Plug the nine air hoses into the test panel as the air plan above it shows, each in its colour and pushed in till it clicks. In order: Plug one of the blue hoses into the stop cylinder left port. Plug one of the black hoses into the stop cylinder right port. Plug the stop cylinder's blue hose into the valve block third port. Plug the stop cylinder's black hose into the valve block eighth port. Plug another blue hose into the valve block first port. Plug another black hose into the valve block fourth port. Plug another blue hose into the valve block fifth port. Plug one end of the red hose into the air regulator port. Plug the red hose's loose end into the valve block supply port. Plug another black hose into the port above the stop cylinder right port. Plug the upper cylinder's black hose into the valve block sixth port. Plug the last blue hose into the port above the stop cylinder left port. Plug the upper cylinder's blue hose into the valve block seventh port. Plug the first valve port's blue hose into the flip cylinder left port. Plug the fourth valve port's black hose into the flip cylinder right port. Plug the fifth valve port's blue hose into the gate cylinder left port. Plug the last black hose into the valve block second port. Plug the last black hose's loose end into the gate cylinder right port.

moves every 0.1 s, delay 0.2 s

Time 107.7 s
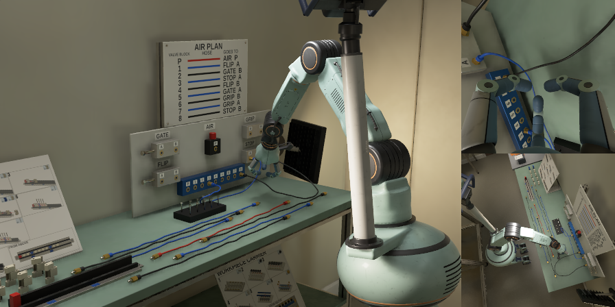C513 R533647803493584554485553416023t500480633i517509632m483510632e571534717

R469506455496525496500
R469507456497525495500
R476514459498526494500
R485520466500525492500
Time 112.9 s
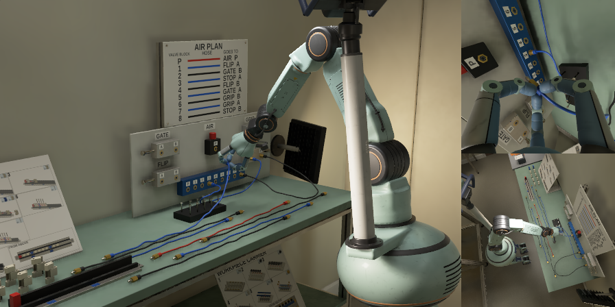C513 R498631773443570544490547412008t500489629i512504632m489504632e573523700

R470545500509479514500
R474546503508484512500
R480541508506490509500
R485529509504494506500
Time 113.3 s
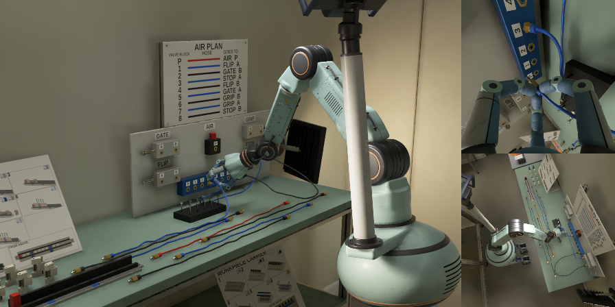C513 R484647773420552530507558419008t500489629i512504632m489504632e563538716

R489517508503497504500t500505498i487495491m513495491
R494508505502499503500
hold
R499502501
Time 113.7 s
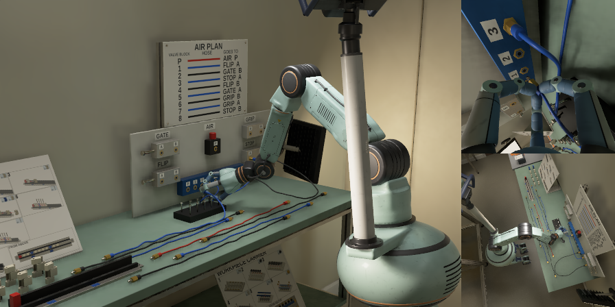C513 R478657776414543526508563423008t500489630i511504632m488504632e556553726

hold
hold
R500501500
hold
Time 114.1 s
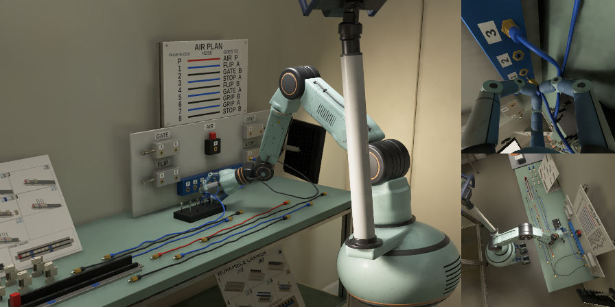C513 R478657777414543527508564423008t500489630i511504632m488504632e556554726

hold
hold
hold
hold
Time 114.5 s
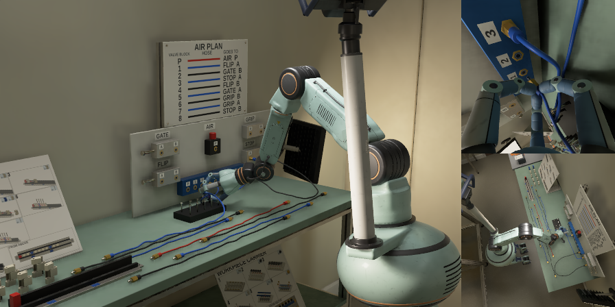C513 R478657777414543527508564423008t500488630i511504632m488504632e556554726

R499500502
R498499503500499501500
R498499503
R498499504501499500500
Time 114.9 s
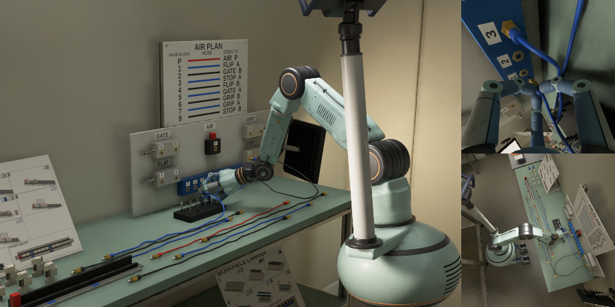C513 R477657777413543526508564423008t500488630i511504632m488504632e556555726

R496500505
R494500505
R495500504
R497499504
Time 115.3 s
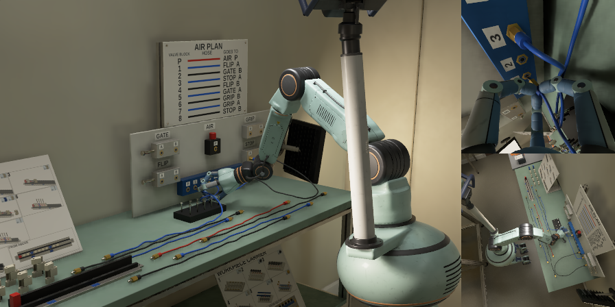C513 R476657779413542526509564424008t500489630i511504632m488504632e556555727

R498498504
R498498505
R498498505
R498498505
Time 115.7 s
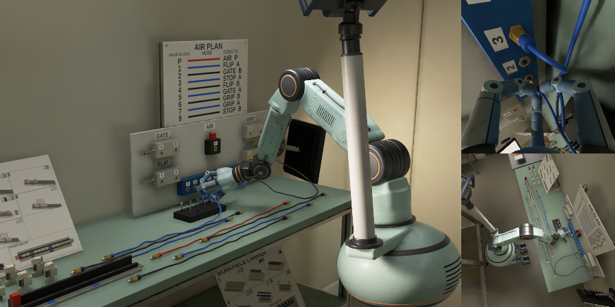C513 R475656780413543525509564424008t500489630i511505632m488504632e556556727

R498498504
hold
Rt500505498i486494491m514494491
hold
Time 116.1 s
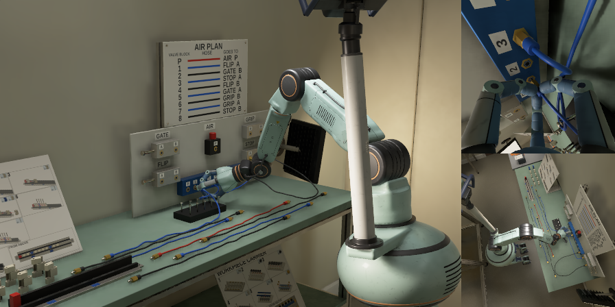C513 R475656781413543525509564424007t500490629i511505632m488505632e556556727

hold
hold
hold
hold
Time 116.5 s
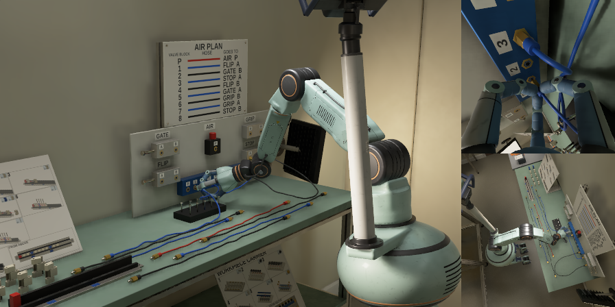C513 R475656781413543525509564424007t500491630i511505632m489505633e556556728

hold
Rt500505497m515493490
hold
hold
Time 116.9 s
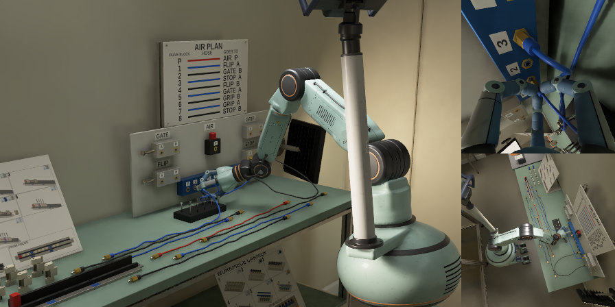C513 R475656781413543525509564424007t500491630i511505632m489505633e556556728

hold
hold
hold
R498499502t500509494i480490484m520490484
R497498502t500511492i478488481m523488481
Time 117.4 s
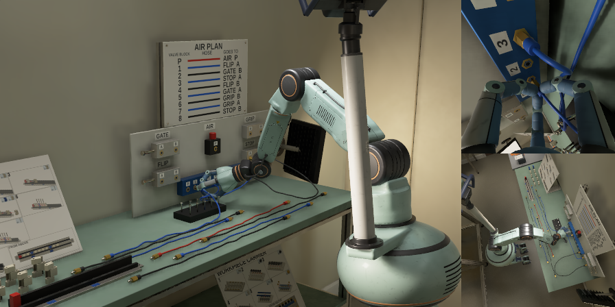C513 R475656781413543525509564424007t500491630i511505633m489505633e556556728

R496498503m523488480
R495498505i477488480
R492499507t500511492m524488479
R490499508
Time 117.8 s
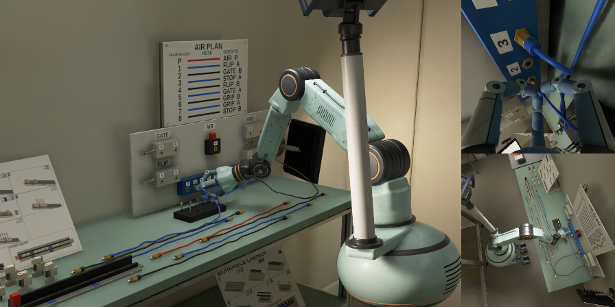C513 R475655781413543525509564424006t500492630i511506633m489505633e556556727

R488499510
R486498512
R486498512
R487499510
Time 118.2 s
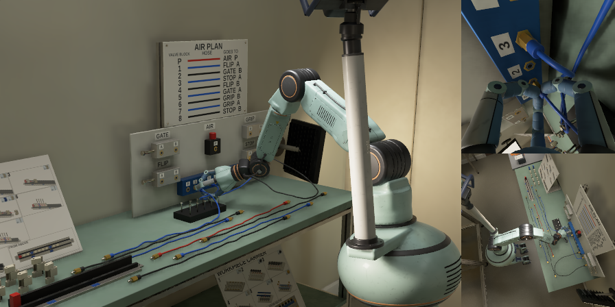C513 R474656782413543525510564424005t500495627i511507633m489507633e555557728

R492499506
R497499502
R498499501
hold
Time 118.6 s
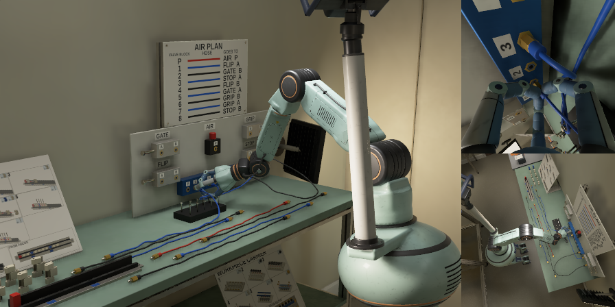C513 R474655782413543525510564424006t500496627i511508633m489508633e555557728

hold
hold
hold
hold
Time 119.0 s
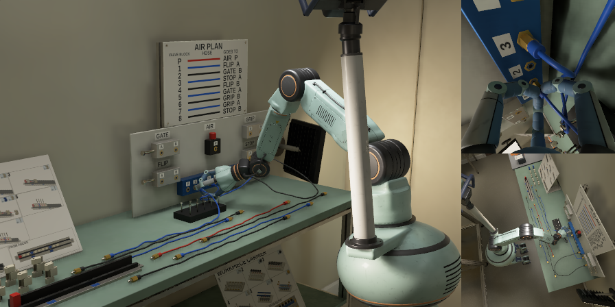C513 R474655782413543525509564424005t500495628i511507633m489507633e556556728

hold
hold
hold
hold
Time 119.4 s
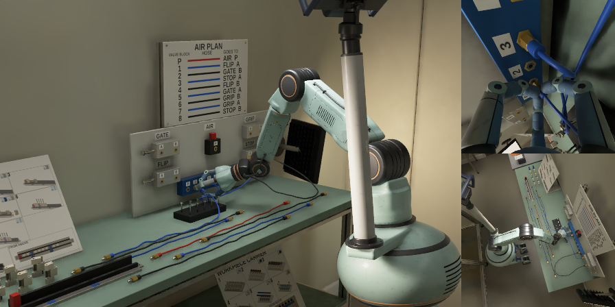C513 R474655782413543525509564424005t500495628i511507633m489507633e556556728

hold
hold
hold
R499500500500500500500
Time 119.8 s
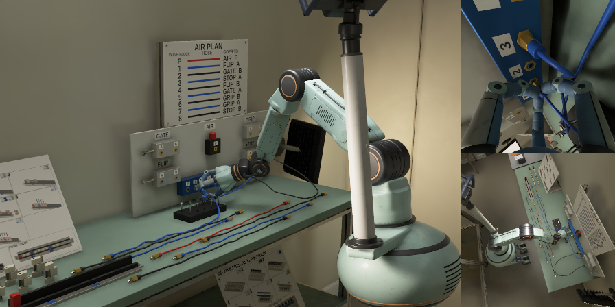C513 R474655782413543525509564424005t500495628i511507633m489506634e556556728

hold
R499500501i476486478m524487478
hold
R500500500
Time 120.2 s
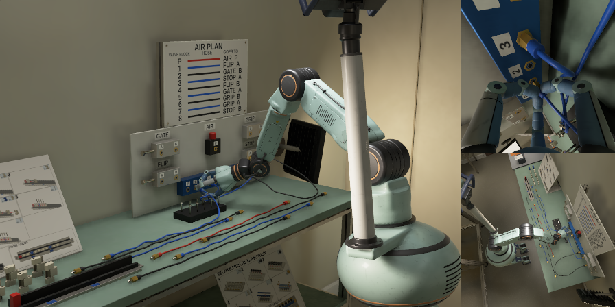C513 R474655782413543525510564424005t500494629i511506634m489506634e556556728

hold
hold
hold
R497499502t500510493
R496499502500501501500t500507495i481490483m520490483
